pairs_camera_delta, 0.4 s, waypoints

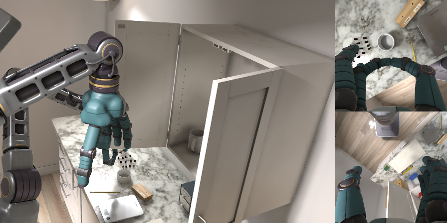R -203 142 1029, -11 90 43, 28 -39 88, 202, tips 0 -119 232, 37 116 235, 0 116 235, -37 116 235. L -322 296 1972, 17 84 51, -17 54 -82, 0, tips 0 13 208, 37 -118 234, 0 -10 210, -37 -118 235. Camera 1311, 10 -89 -43

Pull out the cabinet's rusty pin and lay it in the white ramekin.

R: position x=+0 y=+0 z=+0 rotation rx=+0.0 ry=+0.0 rz=-0.1 | L: position x=-1 y=+0 z=+1 grip=+1 thumb thumb_x=+0 thumb_y=-8 thumb_z=-5 index index_x=+0 index_y=-5 index_z=-1 middle middle_x=+0 middle_y=+13 middle_z=-7 ring ring_x=+0 ring_y=-5 ring_z=-2
